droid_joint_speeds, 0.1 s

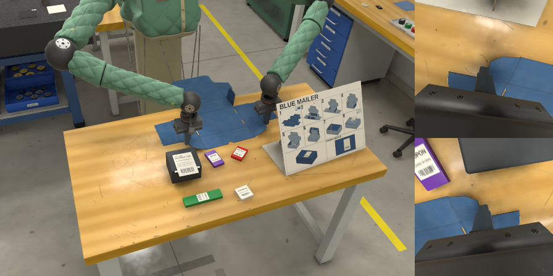R joints 83 38 -106 102 78 -74 68, 746 -139 38, 0 -6 -100, -1 -100 6, 0. L joints 89 45 -115 103 81 -68 60, 745 246 38, 0 6 -100, -1 -100 -6, 0. Torso joints 715. Base. Camera 1864 -551 1177, -67 30 -68, 38 92 4

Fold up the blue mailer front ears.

[-0.02, 0.07, -0.01, -0.02, -0.01, 0.03, -0.07, 1.00, -0.06, 0.09, 0.03, -0.01, -0.04, 0.00, -0.08, 1.00, 0.021, 0.000, 0.000, 0.00]
